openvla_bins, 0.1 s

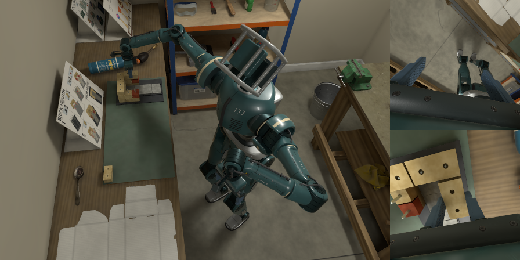R -382 -337 1937, -2 60 80, -13 -80 59, 38. L 123 220 1209, -2 59 80, -56 -67 48, 110. Base. Camera 1478, 2 -59 -80

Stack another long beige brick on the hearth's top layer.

128 129 129 128 128 128 66 128 128 128 128 128 128 255 128 128 128
